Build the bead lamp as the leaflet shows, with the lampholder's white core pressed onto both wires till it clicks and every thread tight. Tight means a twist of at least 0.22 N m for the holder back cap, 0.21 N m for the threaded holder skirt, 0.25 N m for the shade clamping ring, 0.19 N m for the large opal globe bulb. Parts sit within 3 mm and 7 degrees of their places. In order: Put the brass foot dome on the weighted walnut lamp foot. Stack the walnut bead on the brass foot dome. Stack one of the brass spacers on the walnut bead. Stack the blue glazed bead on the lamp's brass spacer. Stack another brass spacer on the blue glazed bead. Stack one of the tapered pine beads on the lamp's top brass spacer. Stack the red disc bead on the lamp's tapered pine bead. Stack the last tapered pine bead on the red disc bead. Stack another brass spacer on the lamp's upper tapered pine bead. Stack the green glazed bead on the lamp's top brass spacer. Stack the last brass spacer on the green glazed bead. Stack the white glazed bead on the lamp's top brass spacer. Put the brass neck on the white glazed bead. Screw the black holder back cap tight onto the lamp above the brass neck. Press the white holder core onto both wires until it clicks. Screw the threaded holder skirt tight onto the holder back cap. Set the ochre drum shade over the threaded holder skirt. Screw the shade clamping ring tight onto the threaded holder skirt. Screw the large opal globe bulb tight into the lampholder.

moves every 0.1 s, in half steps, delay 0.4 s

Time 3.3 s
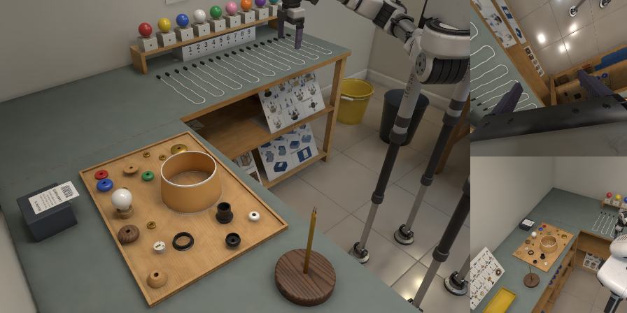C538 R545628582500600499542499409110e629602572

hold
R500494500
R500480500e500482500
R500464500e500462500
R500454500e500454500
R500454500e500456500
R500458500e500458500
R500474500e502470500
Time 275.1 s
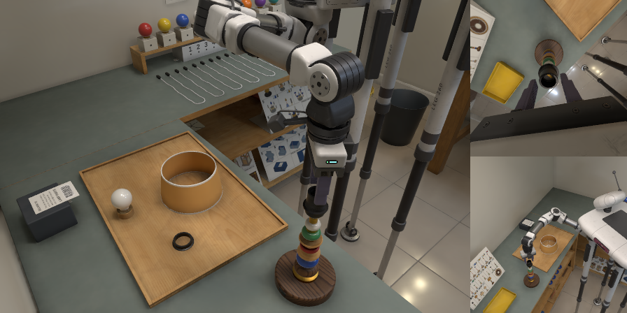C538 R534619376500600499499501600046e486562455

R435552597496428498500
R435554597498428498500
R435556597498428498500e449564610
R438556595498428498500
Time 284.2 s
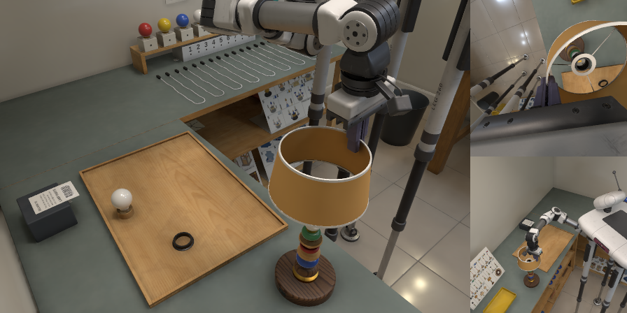C538 R552604385511599508419514443002e491560451

R500524500
R498526498
R496526496
hold
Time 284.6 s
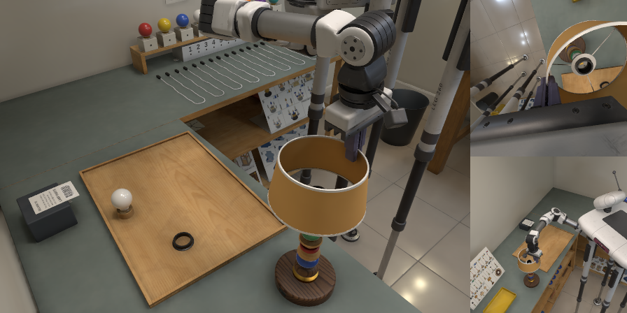C538 R552609385511599508419514443002e490562451

R494524496
hold
R492522494502500496500
R490520494
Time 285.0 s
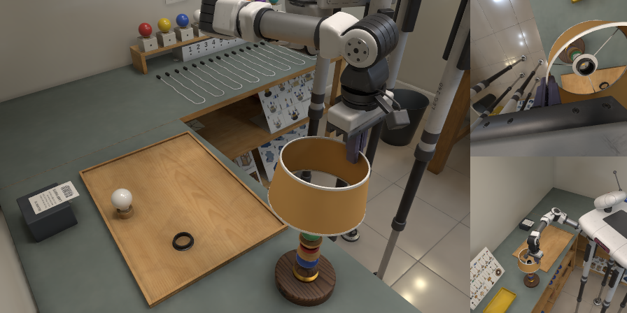C538 R553610385509599506419511443003e490562450

R492512494
R492504494
R494500496
R498496498
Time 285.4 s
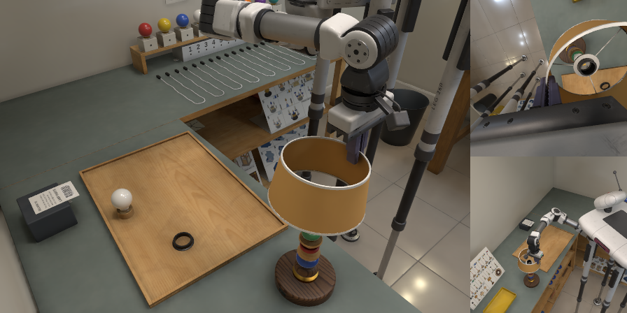C538 R553611386510599507419512443004e490562451

R500494498
R500494498
R500494500
hold
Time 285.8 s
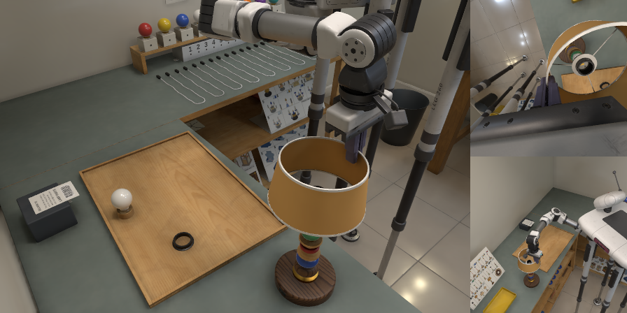C538 R552610385511599507419513443003e490562451

hold
hold
hold
hold
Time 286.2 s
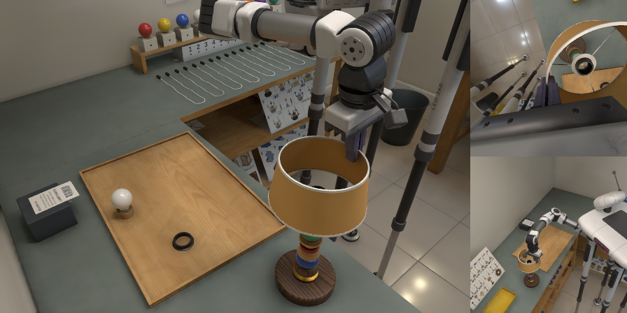C538 R552608385511599508419514443002e490562451

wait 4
R502502500
R502504500
hold
R500504500
R500506500
R500508500
R500500500
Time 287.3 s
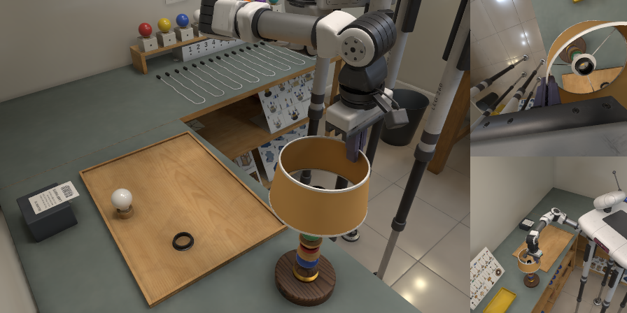C538 R552609385511599508419514443002e490562451

hold
hold
hold
hold
